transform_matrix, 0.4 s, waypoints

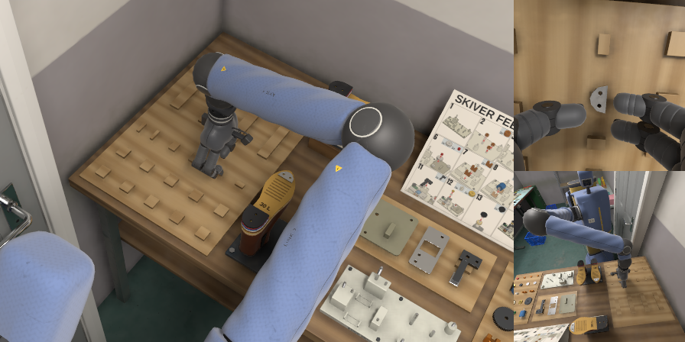R 788 -57 55, 1 0 -100, -96 27 -1, 25, tips 0 -25 159, 15 23 160, -15 23 160. Base. Camera -167 -329 1384, 58 10 -81, 28 -96 8
matrix: -0.274 -0.962 0.006 0.788 -0.962 0.274 0.000 -0.057 -0.002 -0.005 -1.000 0.055; gripper: 0.025; thumb: 0.000 -0.025 0.159; index: 0.015 0.023 0.160; middle: -0.015 0.023 0.160
base: 0.000 0.000 0.000

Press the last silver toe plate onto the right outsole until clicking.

matrix: -0.274 -0.962 0.003 0.788 -0.962 0.274 -0.007 -0.057 0.006 -0.005 -1.000 0.042; thumb: 0.000 -0.025 0.158; index: 0.015 0.023 0.161; middle: -0.015 0.023 0.161
